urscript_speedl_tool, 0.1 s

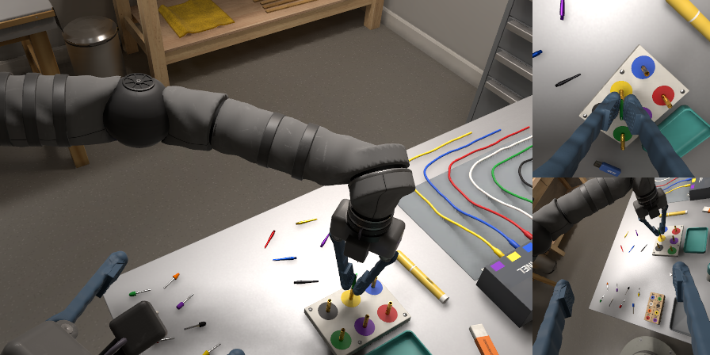R -87 423 243, 29 57 77, 79 31 -53, 124. L 147 733 486, -1 100 0, 87 1 -49, 4. Camera 798, 0 71 71, 100 0 0

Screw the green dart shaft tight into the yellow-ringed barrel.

speedl(in_tool([0.000, 0.000, 0.000, 0.00, 0.00, 0.00]), a=5) # right
rq_move(0) # right
speedl(in_tool([-0.008, 0.006, 0.001, 0.01, -0.01, 2.07]), a=5) # left
rq_move(255) # left
